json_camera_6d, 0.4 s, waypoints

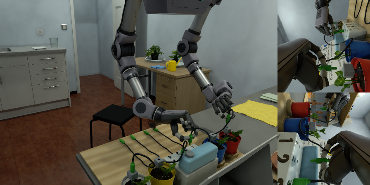R 196 168 745, 42 70 -58, 90 -42 15, 2, tips 13 33 108, 21 54 109, 5 45 62, -12 43 56, -28 40 51. L 374 108 850, 22 72 -66, 82 24 52, 2, tips 13 -33 108, 21 -54 109, 5 -44 63, -12 -42 56, -28 -39 52. Base. Camera 541, 1 -95 -32
{"right": {"position": [0.196, 0.168, 0.745], "rotation": [0.133, 0.580, 0.804, 0.897, -0.416, 0.151], "gripper": 0.002, "thumb": [0.013, 0.033, 0.108], "index": [0.021, 0.054, 0.109], "middle": [0.005, 0.045, 0.062], "ring": [-0.012, 0.043, 0.056], "little": [-0.028, 0.040, 0.051]}, "left": {"position": [0.374, 0.108, 0.850], "rotation": [-0.532, 0.656, 0.536, 0.818, 0.235, 0.525], "gripper": 0.002, "thumb": [0.013, -0.033, 0.108], "index": [0.021, -0.054, 0.109], "middle": [0.005, -0.044, 0.063], "ring": [-0.012, -0.042, 0.056], "little": [-0.028, -0.039, 0.052]}, "base": [0.000, 0.000, 0.000]}

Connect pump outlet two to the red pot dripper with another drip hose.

{"right": {"position": [0.197, 0.194, 0.750], "rotation": [0.155, 0.610, 0.777, 0.899, -0.413, 0.145], "gripper": 0.000, "thumb": [0.017, 0.047, 0.102], "index": [0.021, 0.042, 0.102], "middle": [0.005, 0.044, 0.063], "ring": [-0.012, 0.043, 0.056], "little": [-0.028, 0.041, 0.051]}, "left": {"position": [0.375, 0.120, 0.850], "rotation": [-0.507, 0.689, 0.518, 0.830, 0.229, 0.508], "gripper": 0.000, "thumb": [0.017, -0.047, 0.101], "index": [0.021, -0.041, 0.101], "middle": [0.005, -0.044, 0.063], "ring": [-0.012, -0.042, 0.056], "little": [-0.027, -0.039, 0.052]}, "base": [0.000, 0.000, 0.000]}
